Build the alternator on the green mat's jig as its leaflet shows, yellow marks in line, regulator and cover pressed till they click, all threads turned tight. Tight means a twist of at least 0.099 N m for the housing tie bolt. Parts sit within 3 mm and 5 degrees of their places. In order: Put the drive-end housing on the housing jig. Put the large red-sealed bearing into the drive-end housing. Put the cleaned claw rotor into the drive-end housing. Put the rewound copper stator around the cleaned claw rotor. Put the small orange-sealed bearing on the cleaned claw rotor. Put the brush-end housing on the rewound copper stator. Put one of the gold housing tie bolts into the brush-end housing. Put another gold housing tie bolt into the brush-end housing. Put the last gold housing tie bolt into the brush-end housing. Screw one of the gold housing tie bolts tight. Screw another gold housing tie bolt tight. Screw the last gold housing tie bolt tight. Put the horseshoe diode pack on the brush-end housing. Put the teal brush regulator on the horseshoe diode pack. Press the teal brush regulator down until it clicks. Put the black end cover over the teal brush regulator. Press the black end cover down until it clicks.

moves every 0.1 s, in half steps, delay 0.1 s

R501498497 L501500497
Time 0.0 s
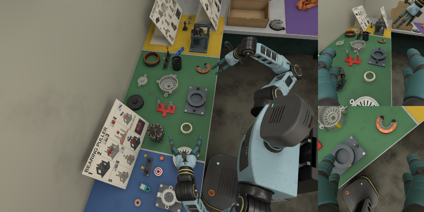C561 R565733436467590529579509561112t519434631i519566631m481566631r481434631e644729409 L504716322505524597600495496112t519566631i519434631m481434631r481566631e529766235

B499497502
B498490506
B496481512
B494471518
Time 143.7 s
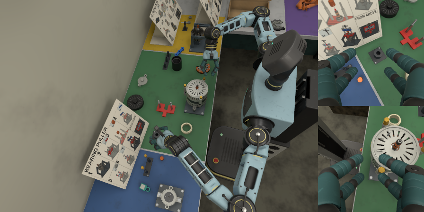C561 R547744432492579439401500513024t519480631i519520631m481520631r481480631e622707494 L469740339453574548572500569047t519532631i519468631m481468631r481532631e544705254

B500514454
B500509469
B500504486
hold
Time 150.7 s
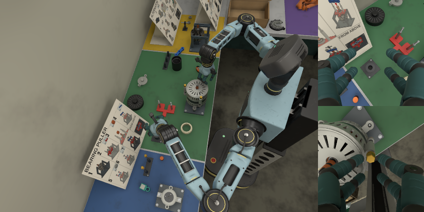C561 R542754428506600494572500569021t519481631i519518631m481518630r481482631e596706482 L464740354461574554581500558047t519532631i519468631m481468631r481532631e526705259

R509498518500370500500
R505498520500370500500e497494499
R502498519500370500500
R498500519500370500500
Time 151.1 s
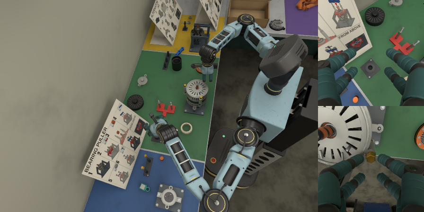C561 R544754432508600500502500600021t519481631i519518631m481518630r481482631e596707482 L464740354461574554581500558047t519532631i519468631m481468631r481532631e526705259

R495500518500370500500
R492500515500370500500
R488500512500368500500
R487502510502368499500
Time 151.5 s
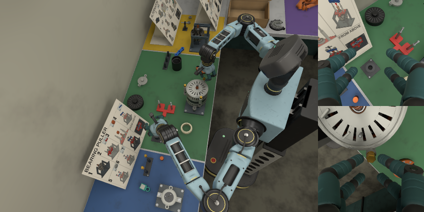C561 R543754435506600505431500572021t519481631i519518631m481518630r481482631e596707482 L464740354461574554581500558047t519532631i519468631m481468631r481532631e526705259

R486502507500370500500t500504500i500495500m500497500r500504500
R484504503500370500500e500496500
R485502501501394502500t500504500i500495500m500497500r500504500
R493502499501434502500t500504501i500500499m500497501r500504501
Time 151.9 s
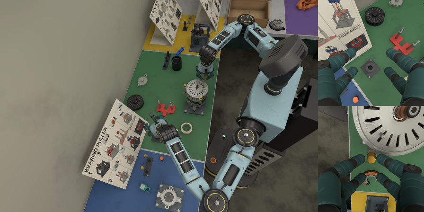C561 R539755436501600508400500502015t519484631i519516631m481517630r481484631e596707482 L464740354461574554581500558047t519532631i519468631m481468631r481532631e526705259

R500500500t500500501i500501500m500497501r500504501
R503500501500494500500t500499500m500496500r500505500
Rm500495500r500506500
Rm500495500r500506500
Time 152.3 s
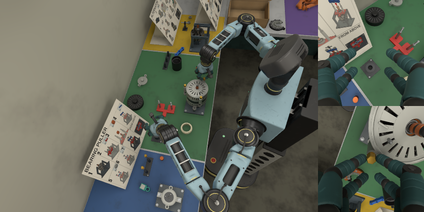C561 R538755436498600508404500474014t519485632i519516631m481513631r481488632e597706482 L464740354461574554581500558047t519532631i519468631m481468631r481532631e526705259

Rm500495500r500506500
Rm500495500
R506498499500524500500t500501500i500499500m500499500r500502499
R512498501500564500500t500507498i500489497m500490496r500510495
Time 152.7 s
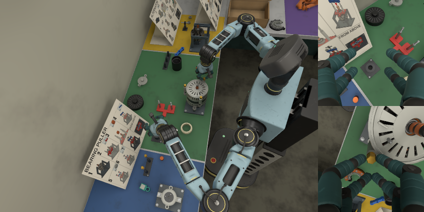C561 R538755436498600508403500474015t519485631i519516631m481508631r481494632e597706482 L464740354461574554581500558047t519532631i519468631m481468631r481532631e526705259

R517500499500600500500t500513495i500480492m500482490r500519489
R521500497500620500500t500516493i500476488m500477486r500524485
R522500494500628500500r500523486
R520498491500630500500i500477488m500478487r500523486
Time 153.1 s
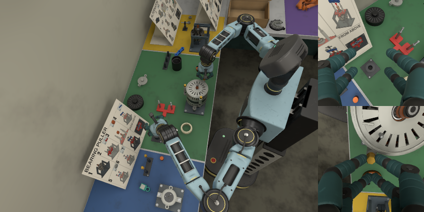C561 R540755436502600508403500523009t519488630i519513631m481506631r481496631e596707482 L464740354461574554581500558047t519532631i519468631m481468631r481532631e526705259

R518498487500630500500e501496502
R516498486500630500500
R512498483500632500500
R509498482500632500500
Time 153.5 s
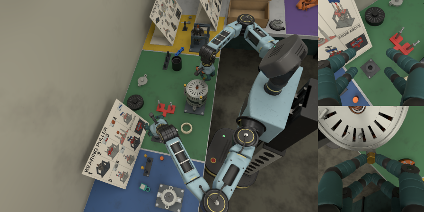C561 R543755434507600504447500585009t519488630i519513631m481506630r481496631e596707482 L464740354461574554581500558047t519532631i519468631m481468631r481532631e526705259

R505498482500630500500
R502498481500630500500
R498498481500630500500
R494498483500630500500
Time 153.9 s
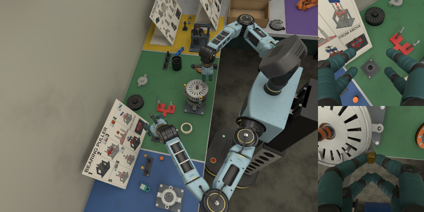C561 R544755431509600498523500597009t519488630i519513631m481506630r481496631e596707482 L464740354461574554581500558047t519532631i519468631m481468631r481532631e526705259

R491498486501630502500e504492503
R490498487501630502500
R491498491500608500500t500507497i500488495m500488494r500512494
R496496495500566500500t500501500i500501500m500499500r500499500
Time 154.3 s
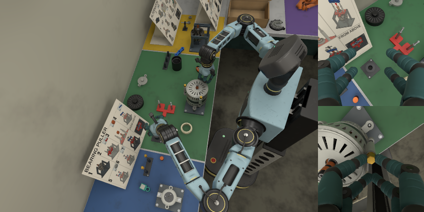C561 R542755428505600493585500553009t519488630i519513631m481506630r481496631e596707482 L464740354461574554581500558047t519532631i519468631m481468631r481532631e526705259

Rt500498500i500502500m500502500r500498500
Rt500497500i500504500m500504500r500496500
Rt500494500i500506500m500510500r500489500
Rt500494500r500489500
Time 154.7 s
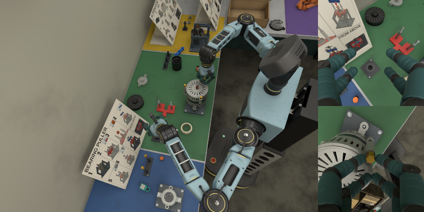C561 R541755427503600492596499527014t519484631i519515631m481509631r481493631e596706482 L464740354461574554581500558047t519532631i519468631m481468631r481532631e526705259

Rt500497500i500502500m500507500r500491500
Rt499501500
R503498501498494501500m500502500
R508496503500458500500
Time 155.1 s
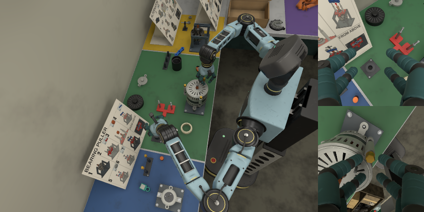C561 R541755427503600492596500527023t519480631i519519631m481517631r481483631e596706482 L464740354461574554581500558047t519532631i519468631m481468631r481532631e526705259

R514496507500416500500
R518498509500384500500
R517498512500372500500
R514498516500370500500
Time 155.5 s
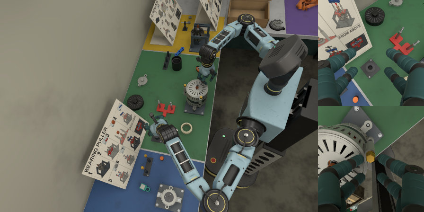C561 R542754428505600493578500562021t518481631i519519631m481518631r481482631e596707482 L464740354461574554581500558047t519532631i519468631m481468631r481532631e526705259

R510498517500370500500
R507500519500368500500e501494502
R503500521500368500500
R499500521500368500500
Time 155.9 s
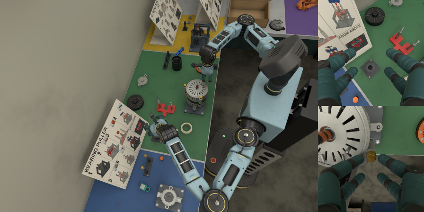C561 R544754431509600499511500599021t518481631i519519631m481518631r481482631e596707482 L464740354461574554581500558047t519532631i519468631m481468631r481532631e526705259

R496502520500370500500t500505500i500495500m500495500r500505500
R492504517500370500500
R491504513500376500500t500505500m500495500r500505500
R494502510500412500500t500505500i500495500m500495500r500505500
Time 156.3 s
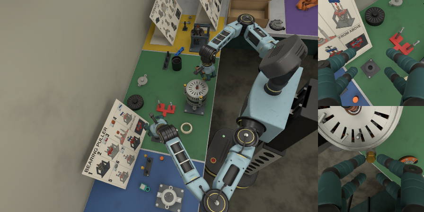C561 R543755434507600505438500578015t518485631i519516631m481515631r481485631e596707482 L464740354461574554581500558047t519532631i519468631m481468631r481532631e526705259

Rt500499500i500495500m500495500r500505500
Ri500501500m500495500r500505500
Ri500501500m500495500r500505500
Rm500495500r500505500
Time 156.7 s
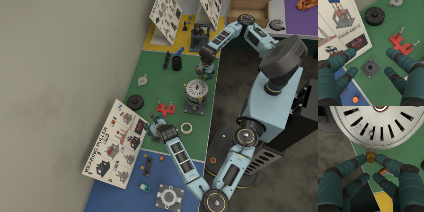C561 R542755436504600507413500549012t518485631i519514632m481510631r481490631e596707482 L464740354461574554581500558047t519532631i519468631m481468631r481532631e526705259

R504500498500502500500t500503499i500495498m500497498r500503498
Rt500509497i500485494m500489494r500512494
R504500498500508500500t500514494i500477489m500481489r500519489
R509498496500544500500t500515493i500475487m500479487r500521487
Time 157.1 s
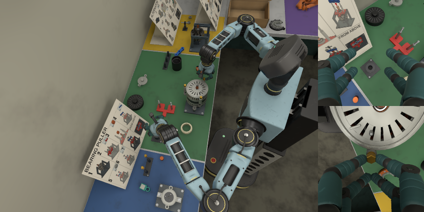C561 R542755436504600507413500549010t518487630i519514631m481506630r481494630e596707482 L464740354461574554581500558047t519532631i519468631m481468631r481532631e526705259

R514498491500584500500i500476488m500479488
R514498487500614500500r500520488e501494502
R512498483500626500500
R509498482500628500500
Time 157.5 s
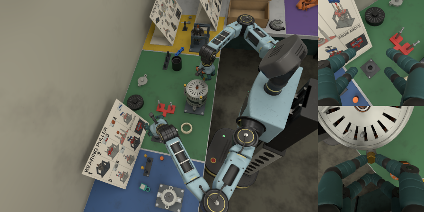C561 R543755434507600505439500579008t518488630i519513631m481505630r481495630e596707482 L464740354461574554581500558047t519532631i519468631m481468631r481532631e526705259

R507498481500630500500
R502498481500630500500
R500498480500632500500
R496498482500632500500
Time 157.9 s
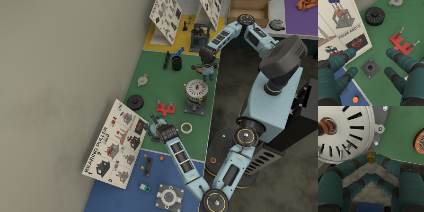C561 R544755431509600499513500599008t518488630i519512631m481505630r481495630e596707482 L464740354461574554581500558047t519532631i519468631m481468631r481532631e526705259

R492498484501632502500
R490498487501630502500
R489498490500624500500t500510496i500482492m500484492r500515492e504492503
R493496494500588500500t500504499i500494498m500495498r500505498e500490500
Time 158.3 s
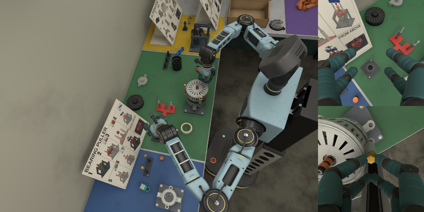C561 R542755428505600494579500561008t518488630i519512631m481505630r481495630e596708482 L464740354461574554581500558047t519532631i519468631m481468631r481532631e526705259

Rt500499500i500501500m500501500r500499500e500492500
R502496499t500497500i500503500m500503500r500497500
Rt500496500i500505500m500505500r500495500
Rt500494500i500506500m500509500r500490500
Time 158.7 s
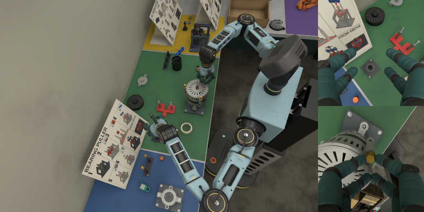C561 R541755427503600492596499527012t518485631i519514631m481508630r481493630e596706482 L464740354461574554581500558047t519532631i519468631m481468631r481532631e526705259

Ri500503500m500509501
Rt500499500r500493501
hold
R505498502498478501500m500502500
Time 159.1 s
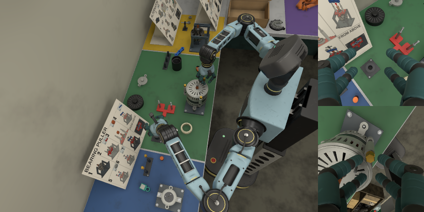C561 R541755427503600492596500527022t518480631i519518631m481516631r481484630e596706482 L464740354461574554581500558047t519532631i519468631m481468631r481532631e526705259

R512496506498436501500
R515496508500398500500m500501500r500499500
R517498512500378500500
R515498513500372500500
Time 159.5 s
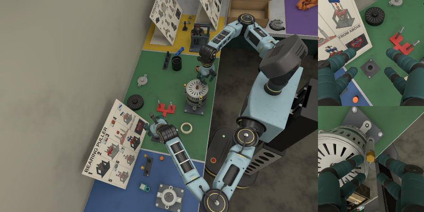C561 R542754428505600493584500554021t518481631i519518631m481518631r481482631e597707482 L464740354461574554581500558047t519532631i519468631m481468631r481532631e526705259

R512500516500370500500
R509500518500368500500
R505500520500368500500
R502498519500370500500e501492502
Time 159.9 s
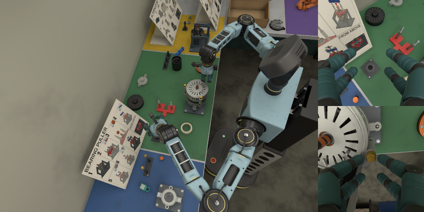C561 R544754431509600498522500598021t518481631i519518631m481518631r481482631e596708482 L464740354461574554581500558047t519532631i519468631m481468631r481532631e526705259

R498498519500370500500
R495498518500370500500
R492500515500370500500
R488500512500370500500
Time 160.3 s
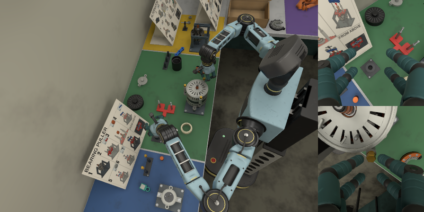C561 R543754434507600505446500584021t518481631i519518631m481518631r481482631e596707482 L464740354461574554581500558047t519532631i519468631m481468631r481532631e526705259

R485502511500370500500
R484502508500370500500t501504500i500495500m500495500r500505500
R484504503500370500500
R487502500501392502500t500504500i500495500m500495500r500505500
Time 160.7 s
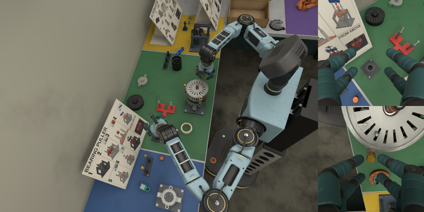C561 R540754436502600508402501522019t518482631i519517631m481517631r481482631e596707482 L464740354461574554581500558047t519532631i519468631m481468631r481532631e526705259

R493502499501434502500t500504500i500499500m500495500r500505500
Rt500504500i500501500m500495500r500505500
R503500501500494500500t500499500m500495500r500505500
Rm500495500r500505500
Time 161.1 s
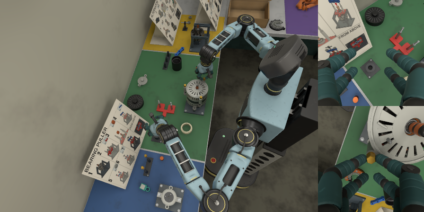C561 R538755436498600509403500474012t519487631i519515631m481511631r481489631e596708482 L464740354461574554581500558047t519532631i519468631m481468631r481532631e526705259

Rm500495500r500505500
R502498499500502500500t500503499i500495498m500497498r500504498
Rt500509497i500486495m500489494r500511494e501490502
R506498499500524500500t500514494i500478490m500481488r500519488
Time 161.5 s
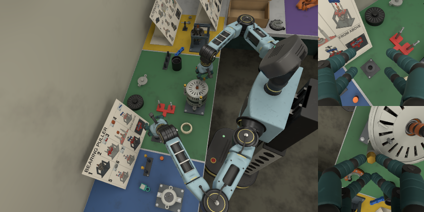C561 R538755436498600508403500474013t519486631i519515631m481507631r481493631e596708482 L464740354461574554581500558047t519532631i519468631m481468631r481532631e526705259

R513500500500564500500i500480491m500482490r500518490
R520498500500600500500t500513495m500482490
R521498497500620500500t500514494i500478489m500480489r500519489
R522498494500628500500m500480488r500520488
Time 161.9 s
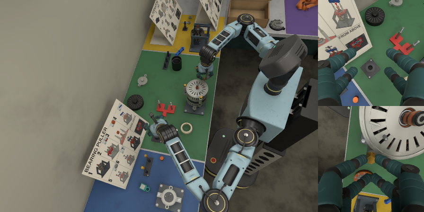C561 R540755436501600509400500505008t519488630i519513630m481505630r481495630e596707482 L464740354461574554581500558047t519532631i519468631m481468631r481532631e526705259

R520498491500630500500
R518498487500630500500
R515498484500630500500
R512498483500630500500
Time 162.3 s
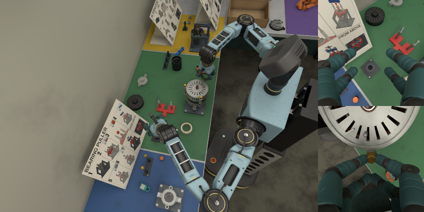C561 R543755435507600506432500573008t519488630i519513631m481505630r481495630e596708482 L464740354461574554581500558047t519532631i519468631m481468631r481532631e526705259

R509498482500630500500e500498500
R507498481500630500500e503498501
R502498481501632502500e503498501
R498498481501632502500e504498503
